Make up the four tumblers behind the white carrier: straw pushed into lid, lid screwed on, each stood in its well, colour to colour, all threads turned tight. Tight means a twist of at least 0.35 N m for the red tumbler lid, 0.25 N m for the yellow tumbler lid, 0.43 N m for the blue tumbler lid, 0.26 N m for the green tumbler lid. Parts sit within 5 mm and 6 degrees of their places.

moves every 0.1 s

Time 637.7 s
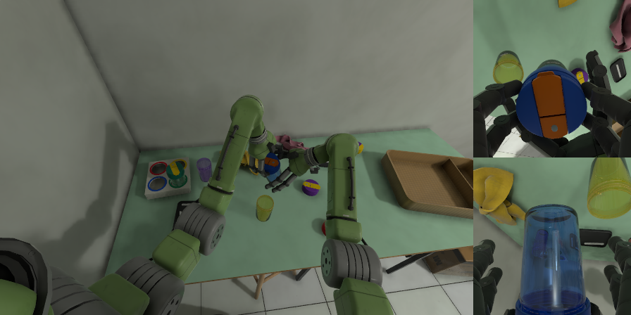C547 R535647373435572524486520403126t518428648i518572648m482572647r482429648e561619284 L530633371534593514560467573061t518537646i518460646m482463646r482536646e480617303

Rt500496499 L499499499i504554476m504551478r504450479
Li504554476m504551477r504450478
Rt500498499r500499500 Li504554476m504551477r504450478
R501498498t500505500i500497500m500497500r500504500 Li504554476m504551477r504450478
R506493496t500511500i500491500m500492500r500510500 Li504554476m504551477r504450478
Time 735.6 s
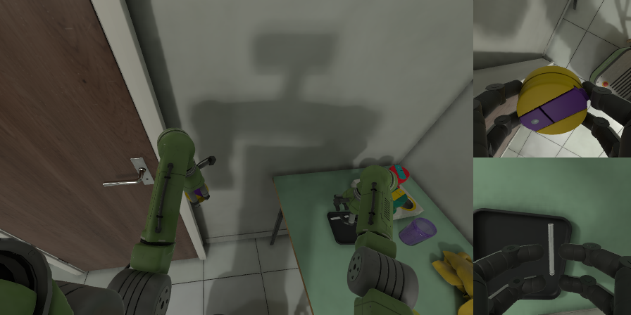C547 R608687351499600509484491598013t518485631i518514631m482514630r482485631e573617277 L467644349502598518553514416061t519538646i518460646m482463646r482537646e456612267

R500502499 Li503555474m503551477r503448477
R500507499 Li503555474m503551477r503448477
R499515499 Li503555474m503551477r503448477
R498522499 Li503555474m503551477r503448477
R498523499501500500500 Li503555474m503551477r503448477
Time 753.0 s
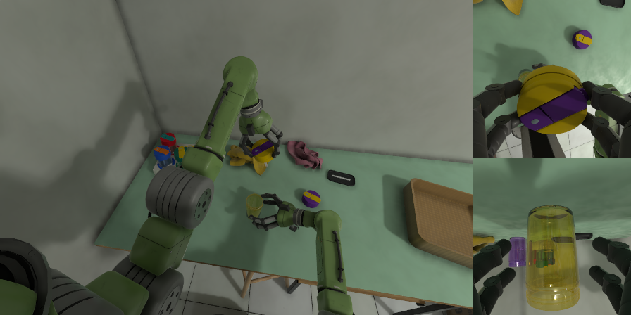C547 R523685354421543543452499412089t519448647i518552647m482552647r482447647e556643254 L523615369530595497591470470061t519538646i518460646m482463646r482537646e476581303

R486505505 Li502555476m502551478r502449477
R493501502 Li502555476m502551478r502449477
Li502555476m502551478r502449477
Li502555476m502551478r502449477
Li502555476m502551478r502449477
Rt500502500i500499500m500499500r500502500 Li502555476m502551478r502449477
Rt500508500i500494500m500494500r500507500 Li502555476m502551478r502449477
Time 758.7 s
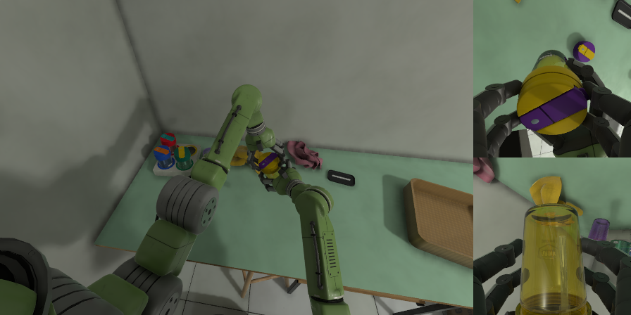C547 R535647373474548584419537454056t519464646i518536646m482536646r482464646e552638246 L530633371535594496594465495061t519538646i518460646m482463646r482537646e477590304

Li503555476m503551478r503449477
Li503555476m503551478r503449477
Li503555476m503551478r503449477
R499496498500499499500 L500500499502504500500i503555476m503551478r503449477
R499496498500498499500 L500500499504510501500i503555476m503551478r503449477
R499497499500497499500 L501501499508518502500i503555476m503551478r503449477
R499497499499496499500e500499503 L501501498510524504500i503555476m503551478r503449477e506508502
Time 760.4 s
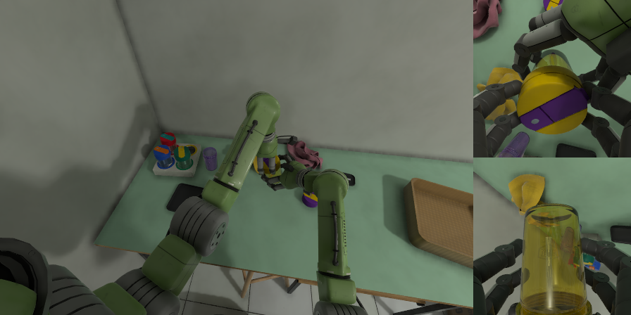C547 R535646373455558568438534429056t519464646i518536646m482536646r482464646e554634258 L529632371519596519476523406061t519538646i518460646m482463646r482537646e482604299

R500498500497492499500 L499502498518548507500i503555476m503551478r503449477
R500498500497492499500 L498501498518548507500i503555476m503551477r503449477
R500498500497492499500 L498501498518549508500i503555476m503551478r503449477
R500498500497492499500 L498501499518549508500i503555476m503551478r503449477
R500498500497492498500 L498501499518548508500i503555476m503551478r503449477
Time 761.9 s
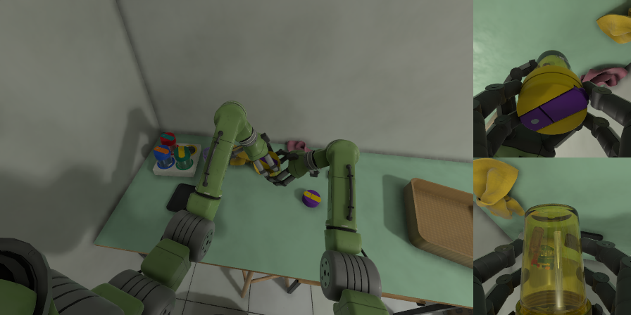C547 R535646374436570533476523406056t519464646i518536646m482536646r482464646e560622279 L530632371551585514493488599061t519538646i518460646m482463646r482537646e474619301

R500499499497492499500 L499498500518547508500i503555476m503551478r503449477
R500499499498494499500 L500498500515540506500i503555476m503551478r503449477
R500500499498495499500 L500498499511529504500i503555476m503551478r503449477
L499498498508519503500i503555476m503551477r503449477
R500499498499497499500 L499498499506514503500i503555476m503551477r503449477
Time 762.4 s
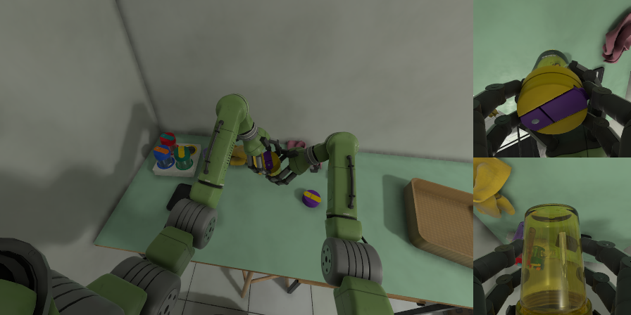C547 R535646373434571524486520403056t519464646i518536646m482536646r482464646e561619284 L530632371549587503552468579061t519538646i518460646m482463646r482537646e475615306

R500500498499497499500 L499498498505512502500i503555476m504551478r503449477
L499498499504510502500i503555476m504551478r503449477
L499498500503507501500i503555476m504551478r504449477
Li503555476m504551478r504448477
L498498499i503555476m504551478r504448477
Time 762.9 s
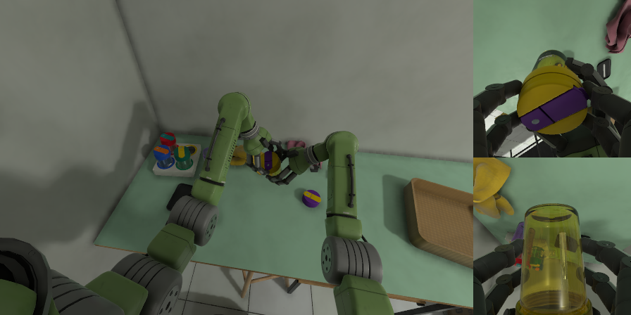C547 R535646374435572524486520403056t519465646i518536646m482536646r482464646e561618285 L530632371547588501563466570061t519538646i518460646m482464646r482537646e476614307

Li504555476m504551478r504448477
Li504555476m504550478r504448477
Li504555476m504550478r504448477 B500502493
Li504555476m504551478r504448477 B500505479
Li504555476m504551478r504448477 B500510461
Li504555476m504551478r504448477 B501514446
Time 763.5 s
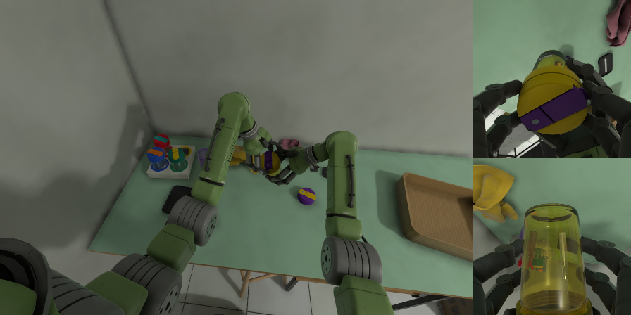C547 R535646374435572524486520403056t519465646i518536646m482536646r482464646e561618285 L530632371547588501562466570061t519538646i518460646m482464646r482537646e475614307

Li504555476m504551477r504448477 B501516436
Li504555476m504550477r504448477 B501517432
Li504555476m504550478r504448477 B501517434
Li504555476m504550478r504448477 B501515441
Li504555476m504550478r504448477 B501512452
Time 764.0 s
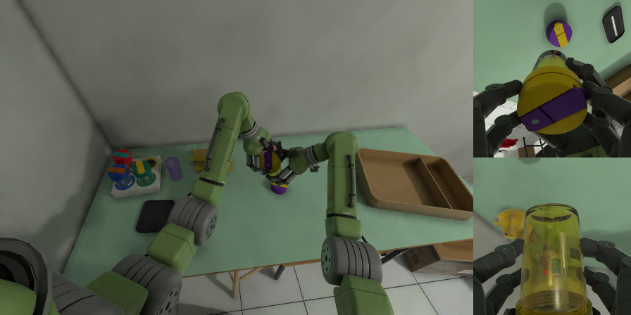C547 R535646374435572524486520403056t519465646i518536646m482536646r482464646e561618285 L530632371547588501562466570061t519538646i518460646m482464646r482537646e476614307

Li504555476m504551477r504448477 B500508469
Li504555476m504551477r504448477 B500504485
Li504555476m504550477r504448477 B499502488
Li504555476m504550478r504448477 B498505476
Li504555476m504550478r504448477 B496510458
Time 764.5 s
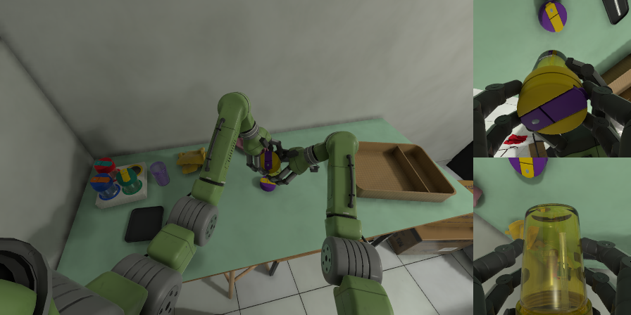C547 R535646373435572524486519403056t519465646i518536646m482536646r482464646e561618284 L530632371547588501562466570061t519538646i518460646m482464646r482537646e476614307

Li504555476m504550477r504448477 B496514443
Li504555476m504551477r504448477 B495516435
Li504555476m504550477r504448477 B495517432
Li504555476m504550477r504448477 B495516434
Li504555476m504550477r504448477 B496513442
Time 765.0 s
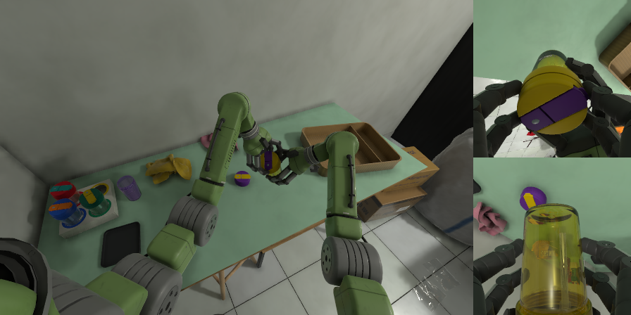C547 R535646374435572524486520403056t519465646i518536646m482536646r482464646e562618283 L530632371547588501562466570061t519538646i518460646m482464646r482537646e477614308

Li504555476m504550478r504448477 B497510455
Li504555476m504550478r504448477 B498506473
Li504555476m504550477r504448477 B499503487
Li504555476m504550477r504448477 B498503487
Li504555476m504550477r504448477 B496505473
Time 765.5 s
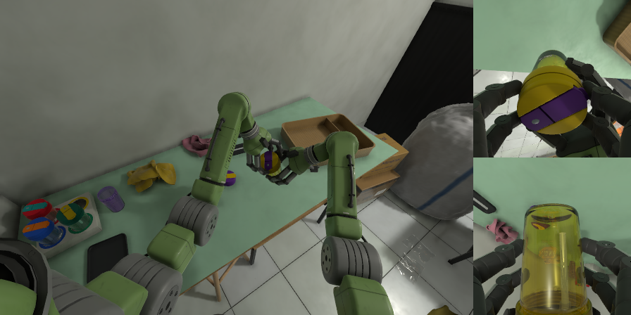C547 R535646374435572524486519403056t519465646i518536646m482536646r482464646e561618285 L530632371547588501562466570061t519538646i518460646m482464646r482537646e476614307

Li504555475m504550477r504448476 B493509455
Li504555475m504550477r504448476 B491512442
Li504555476m504550477r504448477 B490514434
R499499497 Li504555476m504550477r504448477 B489514431
Li504555476m505550477r504448477 B490513435
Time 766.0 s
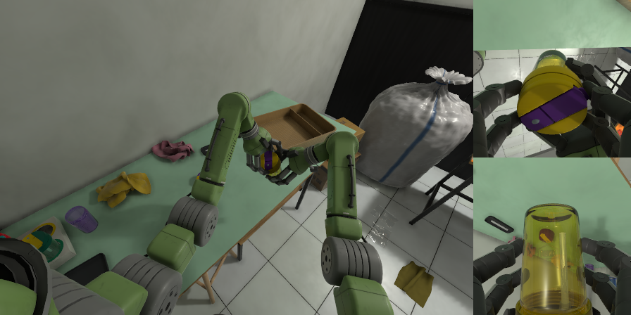C547 R535646374435572524486520403056t519465646i518536646m482536646r482464646e561618285 L530632371547588501562466570061t519538646i518460646m482464646r482537646e476614307

Li504555475m505550477r505448476 B492511444
Li504555475m505550477r505448476 B494508457
Li504555476m505550477r505448477 B496505474
Li505555476m505550477r505448477
L499498499i505555476m505550477r505448477
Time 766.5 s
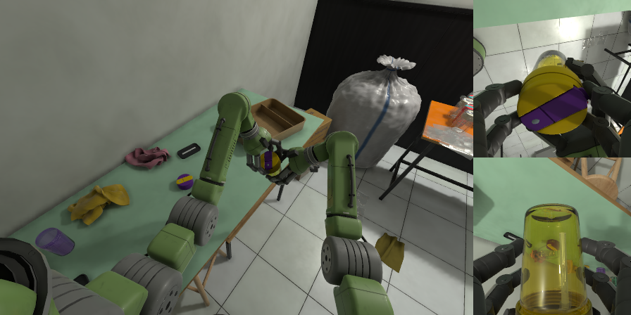C547 R535646374435572524486520403056t519465646i518536646m482536646r482464646e561618285 L530632371547588501562466570061t519538646i518460646m482464646r482537646e476614307

Li505555476m505550477r505448477
Li505555476m505550477r505448477
Li505555476m505550477r505448477
Ri501446474m501447474r501552475 Li505555476m505550477r505448477
Li505555476m505550477r505448477
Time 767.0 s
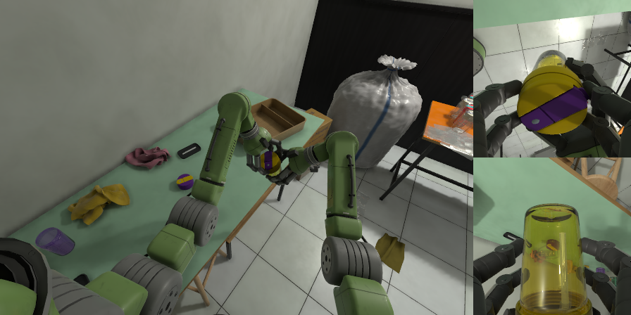C547 R535646374435572524486520403056t519465646i518536646m482536646r482465646e561618285 L530632371547588501562466570061t519538646i518460646m482464646r482537646e476614307

Li505555476m505550477r505448477
Li505555476m505550477r505448477
Li505555476m505550477r505448477
R499499499500500500500t499532489i501452480m501453480r501546481 L499499499500500500500i505555476m505550477r505448477
Rt500514497i500478496m500478496r500521496 Li505555476m505550477r505448477
Rt501500500i500500501m500500501r500500501 Li505555476m505551477r505449477
Rt500499500i500501500m500501500r500499500 Li505555476m505551477r505449477
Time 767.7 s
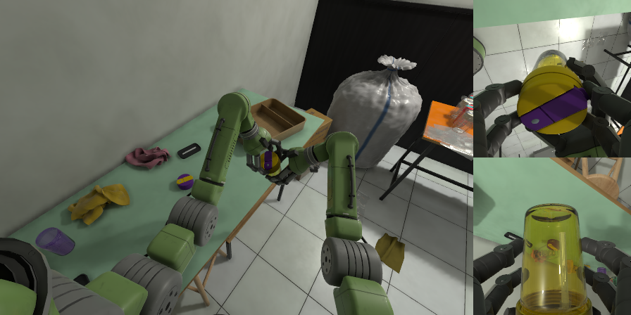C547 R535646374435572524486520403059t519463646i518538647m482538647r482463646e561619284 L530632371547588501562466571061t519538646i518461646m482463646r482537646e476614307

Rt500499500i500501500m500501500r500499500 Li505555476m505551477r505449477
Rt500499500i500501500m500501500r500499500 Li505555476m505551477r505449477
Rt500496500i500503500m500503500r500497500 Li505555476m505551477r505449477
Rt500490500i500510499m500510499r500490500 Li505555476m505551477r505449477
Rt500486500i500513499m500513499r500486500 Li505555476m505551477r505449477
Rt500490500i500510500m500511500r500489500 Li505555476m505551477r505449477
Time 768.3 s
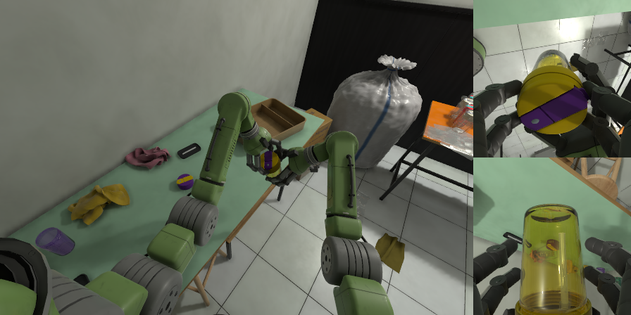C547 R535646374435572524486519403078t519453646i518547646m482546646r482453646e561618285 L530632371547588501562466570061t519538646i518461646m482463646r482537646e476614307

Rm500506500 Li505555476m505551477r505449477
R500499499r500499500 Li505555476m505551477r505449477
Li505555476m505551477r505449477
Li505555476m505551477r505449477
Li505555476m505551477r505449477
Li505555476m505551477r505449477
Li505555476m505551477r505449477
Li505555476m505551477r505449477
Li505555476m505551477r505449477
Li505555476m505551477r505449477
R505493497 Li505555476m505551477r505449477
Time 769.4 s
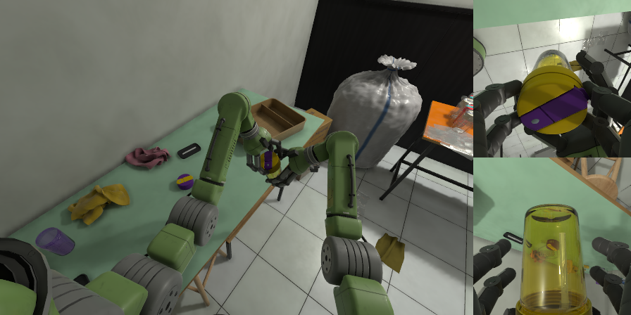C547 R535646373435572523487519403088t519448646i518552647m482552646r482448646e561618285 L530632371547588501562466570061t519538646i518461646m482463646r482537646e476614307

R512485494 Li505555476m505551477r505449477
R522474490 Li505555476m505551477r505449477
R530466487 Li505555476m505551477r505449477
R530466488 L493499502499497500500i505555476m506551477r505449477
R523473490 L484499508497493501500i505555476m506551477r505449477
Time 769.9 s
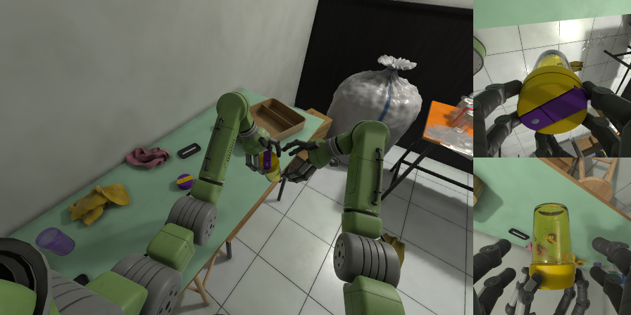C547 R547633369435572524486520403088t519448646i518552647m482552646r482448646e566613284 L529632372547588501561466571061t519538646i518461646m482463646r482537646e475614307

R512485494 L470499517493486503500i505555476m506551477r506449477
L456499525490480504500i505555476m506551477r506449477
L445498528489476505500i505555476m506551477r506449477
L439498527489474505500i505555476m506551477r506449477
L437498524489474505500i506555476m506551477r506449477
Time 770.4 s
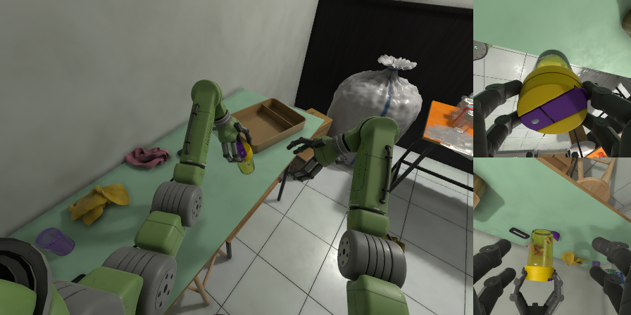C547 R550630368435572524486519403088t519448646i518552647m482552646r482448646e568610284 L506632384540592501533484593061t519538646i518461646m482463646r482537646e467606314

L437498521490473505500i506555476m506551477r506449477
L436499518491473506500i506555476m506551477r506449477
L434499515491472506500i506555476m506551477r506449477
L434498512491472505500i506555476m506551477r506449477
R500499499 L433499508492472505500i506555476m506551477r506449477
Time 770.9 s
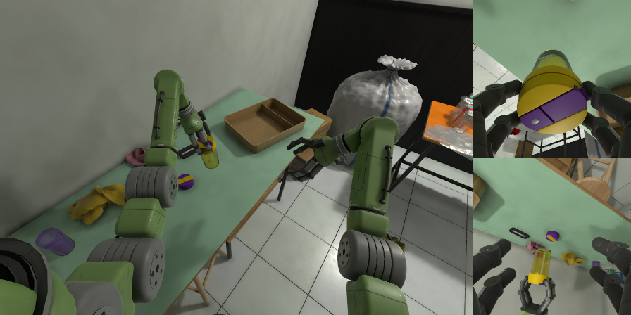C547 R550630368435572524486519403088t519448646i518552647m482552646r482448646e568610284 L469632395530595502480504598061t519538646i518461646m482463646r482537646e453598319

L433499505493472506500i506555476m506551477r506449477e474490506
L433498502493472506500i506555476m506551477r506449477e473490506
L433498498493472506500i506555476m506551477r506449477e473491504
L432499495494472505500i506555476m506551477r506449477
L432499491495472505500i506555476m506551477r506449477
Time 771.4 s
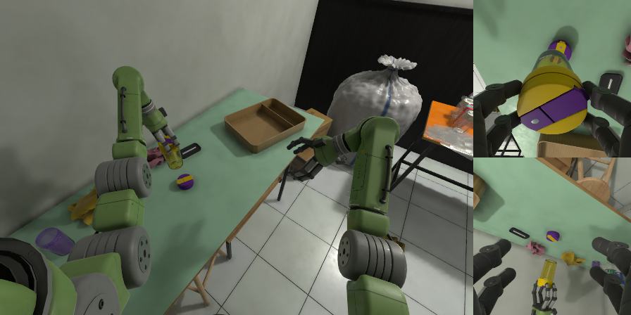C547 R550629368435572524486519403088t519448646i518552647m482552646r482448646e568610284 L433633395520598502434512574061t519538646i518461646m482463646r482537646e439592321

L433498488495472505500i506555476m506551477r506449477
L435499485496471506500i506555476m506551477r506449477
L435499482497471506500i506555476m506551477r506449477
L436499478497471505500i506555476m506551477r506449477
L436498475497471505500i506555476m506551477r506449477
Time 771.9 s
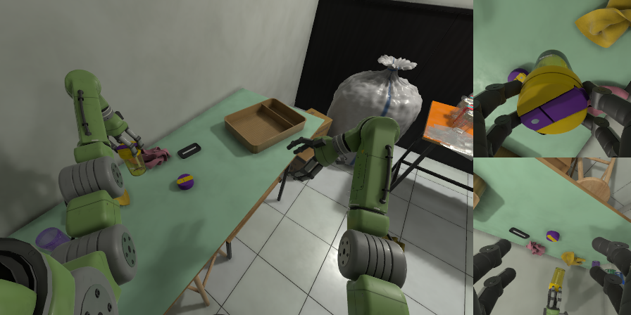C547 R550629368435572524486519403088t519448646i518552647m482552646r482448646e568610284 L401633388511599503406509534061t519538646i518461646m482463646r482537646e424589317

L438498471498472506500i506555476m506551477r506449477
L439499468499471506500i506555476m506551477r506449477e476504486
Re500500502 L441499465499471505500i506555476m506551477r506449477e476506485
L442498463500471505500i506555476m506551477r506449477
L444498460500471505500i506555476m506551477r506449477
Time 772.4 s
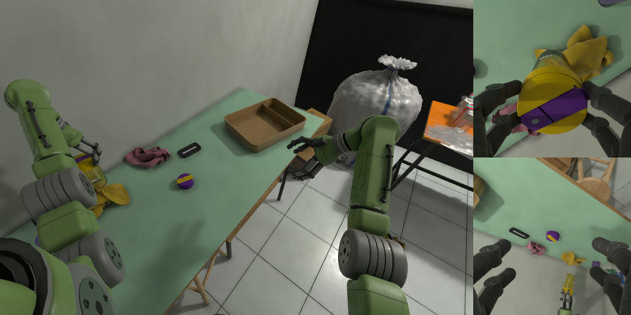C547 R550629368435572523487519403088t519448646i518552647m482552646r482448646e569609284 L365632370499600504403500477061t519538646i518461646m482463646r482537646e412590309

L446499457501471505500i506555476m506551477r506449477
L448499454502471505500i506555476m506551477r506449477
L450498451502471505500i506555476m506551477r506449477
L453499448502471505500i506555476m506551477r506449477
L454499446503471505500i506555476m506551477r506449477
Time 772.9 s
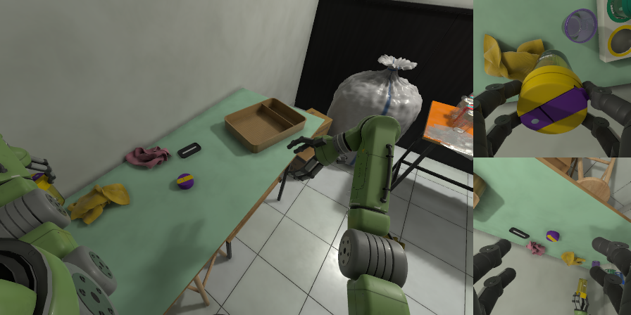C547 R551629368435572524487519403088t519448646i518552647m482552646r482448646e569609284 L338632345489599504428495430061t519538646i518461646m482463646r482537646e402593297

L457499444504472505500i506555476m506551477r506449477
L460498442504472505500i506555476m506551477r506449477
L463499440505472505500i506555476m506551477r506449477
L466499438505472505500i506555476m506551477r506449477
L472507443505475504500i506555476m506551477r506449477
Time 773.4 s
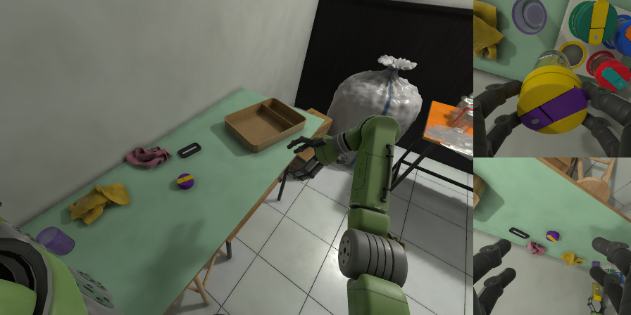C547 R551629368435572524486519403088t519448646i518552647m482552646r482448646e569609285 L317632315479598505472499404061t519538646i518461646m482463646r482537646e396597281

L478517452505479504500i506555476m506551477r506449477
L487532468503486503500i506555476m506551477r506449477
L494544483501493501500i506555476m506551477r506449477
L498543494i506555476m506551477r506449477
L500532499500499501500i506555476m506551477r506449477
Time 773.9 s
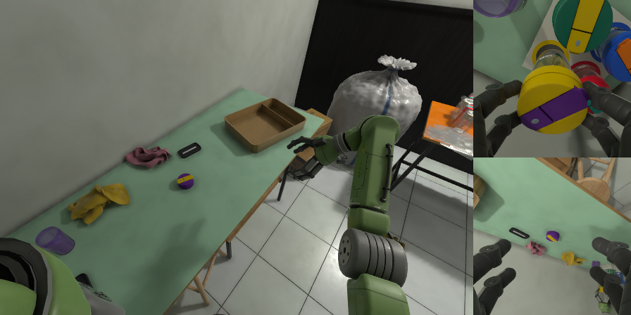C547 R551629369435572523486519403088t519448646i518552647m482552646r482448646e569609285 L311651304476597505490502401061t519538646i518461646m482463646r482537646e396607273

L501516500i506555476m506551477r506449477
L501505499i506555476m507551477r506449477
Li506555476m507551477r506449477
Li506555476m507551477r507449477
Li506555476m507551477r507449477
Li506555476m507551477r507449477
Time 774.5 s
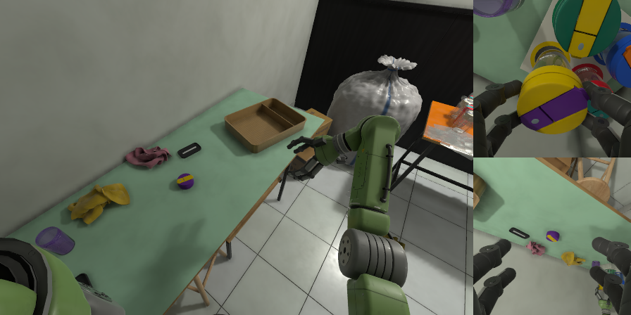C547 R551629368435572524486520403088t519448646i518552647m482552646r482448646e569609285 L311654304475597504490502401061t519538646i518461646m482463646r482537646e397609273

L502499500i506555476m507551477r507449477
R502500499 L503498500i506555476m507551477r507449477
Li507555476m507551477r507449477
Li507555476m507551477r507449477
Li507555476m507551477r507449477
Li507555476m507551477r507449477
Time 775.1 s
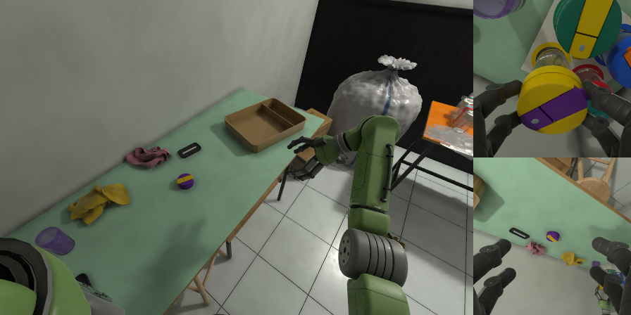C547 R551629369435572524486519403088t519448646i518552647m482552646r482448646e569609285 L311654304475597504490502401061t519538646i518461646m482463646r482537646e397609273

L500500499i507555476m507551477r507449477e500494500
L499503499i507555476m507551477r507449477e500495500
L498507499i507555476m507551477r507449477e499499500
R501500498e500500501 L498515499i507555476m507551477r507449477e498505501
L497518500i507555476m507551477r507449477
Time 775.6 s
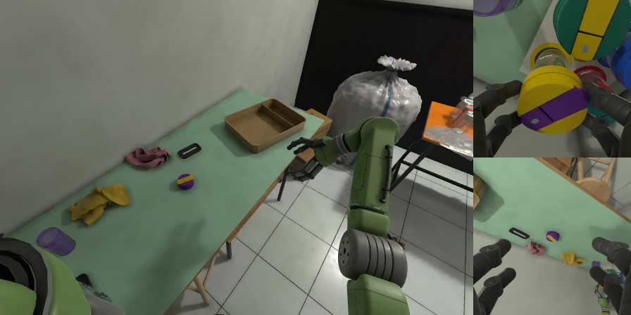C547 R551630369435572524487520403088t519448646i518552647m482552646r482448646e569610285 L310660304475597504490502401061t519538646i518461646m482463646r482537646e397610273

L498521500i507555476m507551477r507449477
L499520500i507555476m507551477r507449477
L500518499i507555476m507551477r507449477
L500513499i507555476m507551477r507449477
L500508499i507555476m507551477r507449477
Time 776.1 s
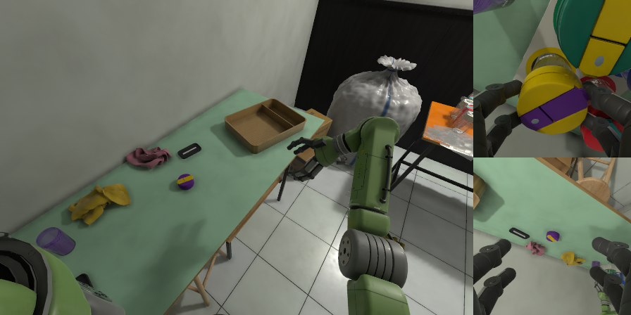C547 R551630368435572524486519403088t519448646i518552647m482552646r482448646e569610284 L309669304475597504490502401061t519538646i518461646m482463646r482537646e397612273

Li507555476m507551477r507449477
L501500499i507555476m507551477r507449477
Li507555476m507551477r507449477
Li507555476m507551477r507449477
Li507555476m507551477r507449477
Li507555476m507551477r507449477
Lt498467489i505549481m505546481r505454481
Lt499486497i503522496m503520496r503479496
L501499499t500501500i500500501m500500501r500500501
Li500499500m500499500r500501500
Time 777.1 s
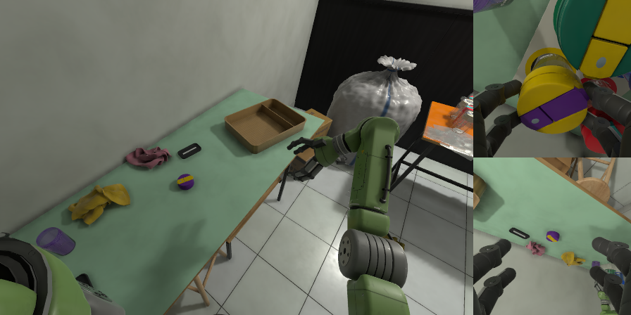C547 R551630368435572524486519403088t519448646i518552647m482552646r482448646e569610284 L309670305475597504490502401065t519540646i518459646m482462647r482539647e397613273

Lt500501500i500499500m500499500r500501500
Lt500501500i500499500m500499500r500501500
Lt500504500i500497500m500496500r500504500
L501499499t500509500i500492500m500490500r500509500
Lr500510499
Lt499504500i500497500m500495499r500509499
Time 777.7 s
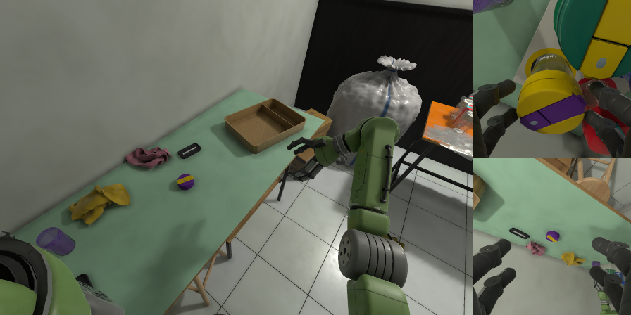C547 R551630368435572524486519403088t519448646i518552647m482552646r482448646e569610284 L309670305475597504490502401082t519549646i518451646m482452647r482548646e397613273

Lr500507499
L501494499t499499501r500501500
L501488499r500498500
L502476498
L503463498m500500501r500497501
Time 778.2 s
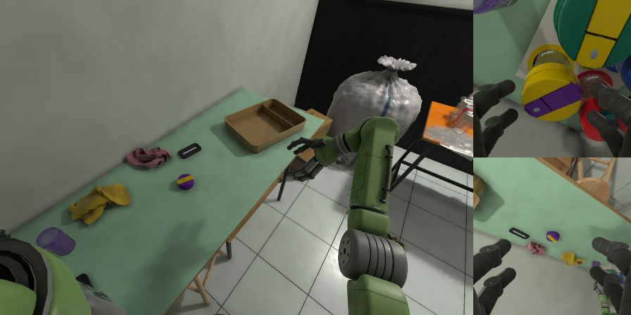C547 R551630368435572523487519403088t519448646i518552647m482552646r482448646e569610284 L310663304474597505490502401080t518548647i518452646m482452646r482549646e397612273

L503454498
L503451498
L503459497
L502471498
L501485498
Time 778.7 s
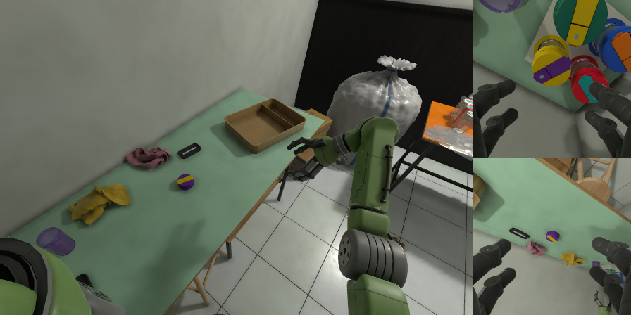C547 R551630369435572524486519403088t519448646i518552647m482552646r482448646e569610285 L310644304474597505490502401080t518548647i518452646m482452647r482548647e396604274

L501493499
hold
hold
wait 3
L501500498
hold
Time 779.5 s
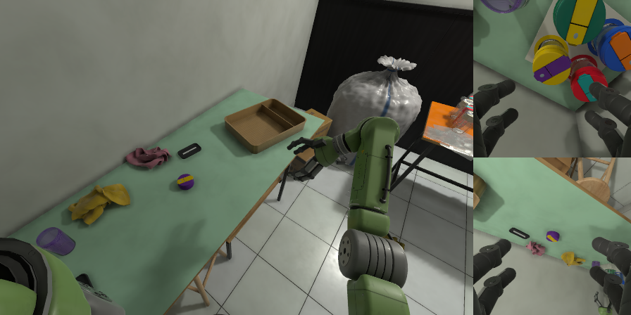C547 R551630368435572524486519403088t519448646i518552647m482552646r482448646e569610284 L311643304475597504490502401080t518548647i518452646m482452647r482548647e396603274

hold
hold
hold
hold
hold
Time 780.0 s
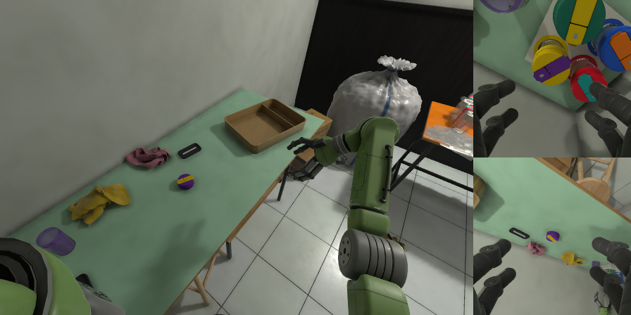C547 R551630368435572524486519403088t519448646i518552647m482552646r482448646e569610284 L311643304475597504490502401080t518548647i518452646m482452647r482548647e396603274

hold
hold
hold
hold
hold
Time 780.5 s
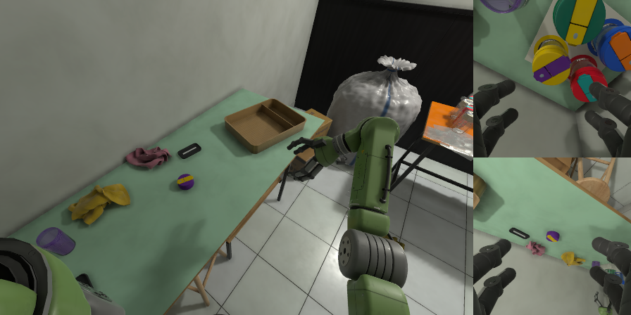C547 R551630368435572524486519403088t519448646i518552647m482552646r482448646e569610284 L311643304475597504490502401080t518548647i518452646m482452647r482548647e396603274

done
